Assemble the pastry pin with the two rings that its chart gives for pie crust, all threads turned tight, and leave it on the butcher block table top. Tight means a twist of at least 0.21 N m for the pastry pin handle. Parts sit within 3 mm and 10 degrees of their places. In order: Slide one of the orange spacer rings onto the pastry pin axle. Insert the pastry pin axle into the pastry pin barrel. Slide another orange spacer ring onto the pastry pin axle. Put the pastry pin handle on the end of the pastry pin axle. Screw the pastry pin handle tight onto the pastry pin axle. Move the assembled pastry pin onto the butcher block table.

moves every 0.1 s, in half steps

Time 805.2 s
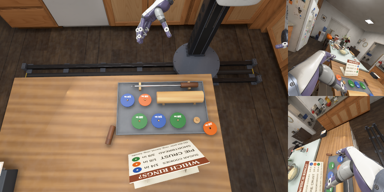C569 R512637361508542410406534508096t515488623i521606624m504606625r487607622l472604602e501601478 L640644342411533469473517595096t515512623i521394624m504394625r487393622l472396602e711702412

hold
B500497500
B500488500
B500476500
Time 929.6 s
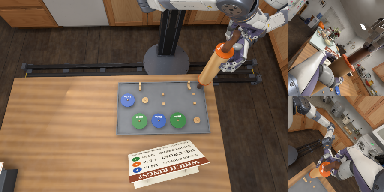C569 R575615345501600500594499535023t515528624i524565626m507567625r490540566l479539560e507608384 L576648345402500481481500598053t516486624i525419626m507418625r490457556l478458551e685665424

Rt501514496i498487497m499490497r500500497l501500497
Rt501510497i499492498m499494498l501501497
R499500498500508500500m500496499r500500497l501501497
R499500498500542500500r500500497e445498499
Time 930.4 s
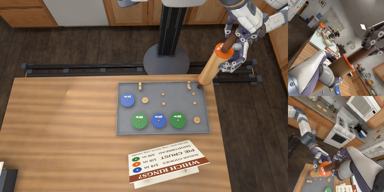C569 R575615345500600501592500461020t514529624i524563626m506565625r490540559l479540553e490605386 L576648345402500481481500598052t516486624i525419626m507418625r490457556l478458551e685665424

R503500501500622500500t503515496i498490497m500494498l500501498
R502500499500622500500r499501498
R502500499500620500500r499501498e535426542
R501500497500620500500
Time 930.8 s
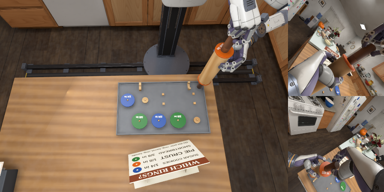C569 R575615345501600501532501405020t514529624i525562626m506565625r490542557l478541552e489592393 L576648345402500482482501598053t516486624i525419626m507418625r490457556l478458551e685665424

R501500497501620502500t503512496i498491497m500495498r500501499l500501499
R501502497501620502500t503514496r500501499e605456531
R501500497501618502500t503510497i498493497m500497499
R502500499501612502500i498493498
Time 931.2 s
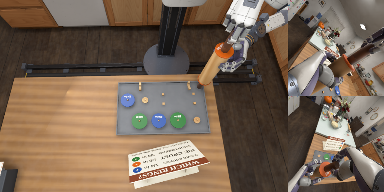C569 R575615345501600501452501412020t515528624i524562625m506564625r490543556l478542551e509583400 L576648345402500482482501598053t516486624i525419626m507418625r490457556l478458551e685665424

R502500499501598502500t502508498i499495498m500498499
R500500500501568502500t500502500i500498500m500499500
R498500501500536500500t500499500i500501500m500501500
R496500500500514500500t500497500i500503500m500503500
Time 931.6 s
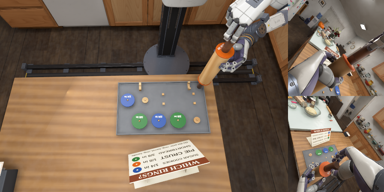C569 R575615345502600500420501440023t515526624i525564626m506565625r490543556l478542551e525586401 L577648345402500482482501598052t516486624i525419626m507418625r490457556l478458551e685665424

R497500499500498500500t500495500i500506500m500506500r500500501l500500501
R499500498500470500500t500493500i500511499m500506500r500499502l500499501e470484502 Li497521496
R501500497500442500500t500495500i499508500r500498506l501498505
R499500498498414501500t500499500i499504500m500502500r500499504l501497505
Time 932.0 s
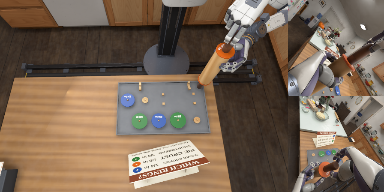C569 R575615344501600500438501421037t515520624i524573625m506571625r490541559l478540554e519584401 L577648345402500481481501598052t516486624i524419625m507418625r490457556l478458551e685665424

R497500499500396500500r500498504l501498505
R497500499499388498500i500499500r500499505l500500503e386512481
R499500498499386498500l500500503
R503500501499386498500m500501500r500501503
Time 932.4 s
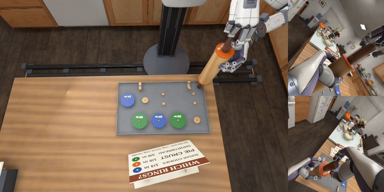C569 R575615345500600500511500401036t515521624i524573625m506572625r490540565l478539558e498586397 L576648345402500481481501598052t516486624i524419625m507418625r490457556l478458551e685665424

R502500499499386498500r500501502e422558466
R499500498499386498500
R499500498499386498500
R499502498502386499500
